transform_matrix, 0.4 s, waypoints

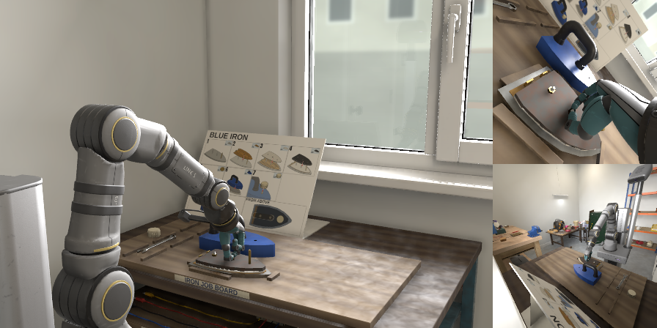R 480 -43 38, 1 -1 -100, 100 -7 1, 1, tips 12 28 90, 16 46 92, 6 38 53. Base. Camera -578 -574 498, 89 42 -19, 42 -91 -1
matrix: 0.066 0.998 0.011 0.480 0.998 -0.066 -0.008 -0.043 -0.007 0.011 -1.000 0.038; gripper: 0.001; thumb: 0.012 0.028 0.090; index: 0.016 0.046 0.092; middle: 0.006 0.038 0.053
base: 0.000 0.000 0.000

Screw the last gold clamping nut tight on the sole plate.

matrix: 0.068 0.998 0.009 0.480 0.998 -0.068 -0.009 -0.043 -0.009 0.009 -1.000 0.037; gripper: 0.002; thumb: 0.012 0.027 0.090; index: 0.016 0.047 0.092
